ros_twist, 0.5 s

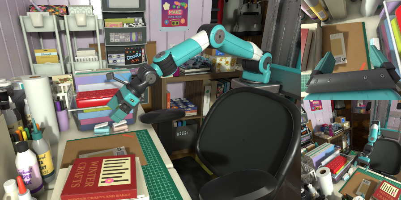R 955 44 151, 72 -3 -70, 6 -99 10, 94. Camera 981 772 458, -21 -91 -35, -97 23 -2

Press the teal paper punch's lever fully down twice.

twist: {linear: {x: -0.011, y: 0.013, z: 0.024}, angular: {x: 0.00, y: 0.00, z: 0.00}}
gripper: {position: 0.094}
